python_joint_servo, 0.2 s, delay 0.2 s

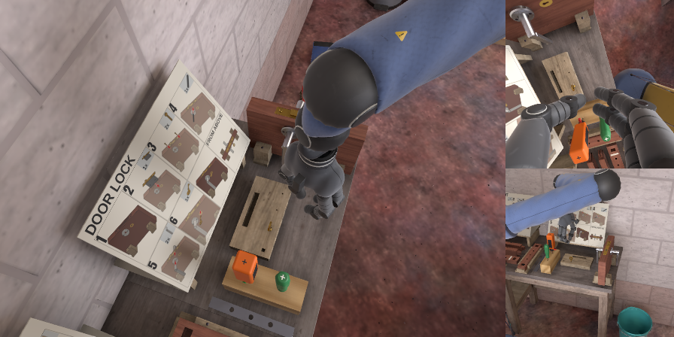R joints 116 41 -116 128 -72 10 -14, 605 -191 1068, 0 -1 -100, -99 -13 0, 11, tips 0 -18 176, 15 16 178, -15 16 178. Torso joints 761. Base. Camera 430 61 1769, 38 -27 -89, -65 -76 -5
arm.servo_j([2.033, 0.715, -2.022, 2.226, -1.263, 0.183, -0.241])
arm.gripper.move(0.011)
arm.move_thumb(0.000, -0.018, 0.176)
arm.move_index(0.015, 0.016, 0.178)
arm.move_middle(-0.015, 0.016, 0.178)
torso.move(0.761)
base.move(0.000, 0.000, 0.000)

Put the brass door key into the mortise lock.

arm.servo_j([2.031, 0.720, -2.025, 2.221, -1.262, 0.182, -0.251])
arm.gripper.move(0.012)
arm.move_index(0.015, 0.017, 0.178)
base.move(-0.036, 0.074, -0.078)
